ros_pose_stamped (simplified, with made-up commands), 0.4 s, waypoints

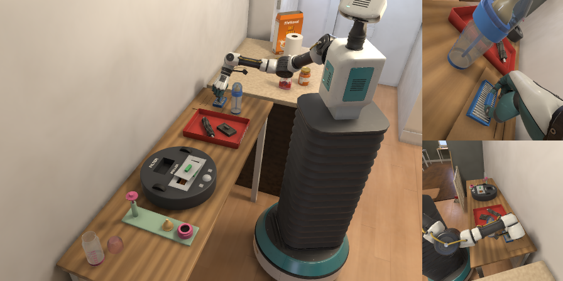R 478 -465 38, 17 -4 -98, 42 91 3, 15, tips 15 26 124, 16 68 125, 7 44 72, -10 40 63, -21 39 57. Base. Camera 650 1284 1126, -5 -78 -62, -100 6 1
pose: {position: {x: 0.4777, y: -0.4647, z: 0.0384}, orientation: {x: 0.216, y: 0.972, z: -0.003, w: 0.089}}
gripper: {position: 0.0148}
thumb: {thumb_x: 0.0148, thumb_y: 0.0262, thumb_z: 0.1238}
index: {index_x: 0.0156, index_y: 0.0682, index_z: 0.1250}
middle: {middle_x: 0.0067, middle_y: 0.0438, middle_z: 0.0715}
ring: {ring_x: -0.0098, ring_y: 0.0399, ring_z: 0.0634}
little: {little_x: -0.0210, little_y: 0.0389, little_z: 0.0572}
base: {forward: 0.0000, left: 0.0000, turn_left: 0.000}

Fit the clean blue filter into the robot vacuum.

pose: {position: {x: 0.4823, y: -0.4683, z: 0.0788}, orientation: {x: 0.270, y: 0.958, z: 0.018, w: 0.092}}
gripper: {position: 0.0003}
thumb: {thumb_x: 0.0155, thumb_y: 0.0321, thumb_z: 0.1229}
index: {index_x: 0.0158, index_y: 0.0624, index_z: 0.1239}
middle: {middle_x: 0.0067, middle_y: 0.0439, middle_z: 0.0668}
ring: {ring_x: -0.0098, ring_y: 0.0399, ring_z: 0.0587}
little: {little_x: -0.0205, little_y: 0.0395, little_z: 0.0545}
